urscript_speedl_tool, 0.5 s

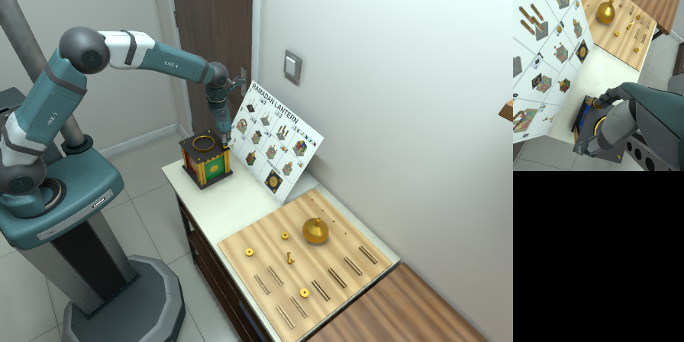R -105 729 885, -19 80 57, 25 60 -76, 80, tips 15 0 124, 24 95 125, 7 94 125. Base. Camera 943, 2 73 68, 100 -3 0

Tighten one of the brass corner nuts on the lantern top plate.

speedl(in_tool([-0.056, 0.025, -0.016, 0.00, -1.23, -1.62]), a=5)
rq_move(43)
set_thumb([0.000, 0.000, 0.000])
set_index([0.000, 0.000, 0.000])
set_middle([0.000, 0.000, 0.000])
set_base([0.000, 0.000, 0.000])
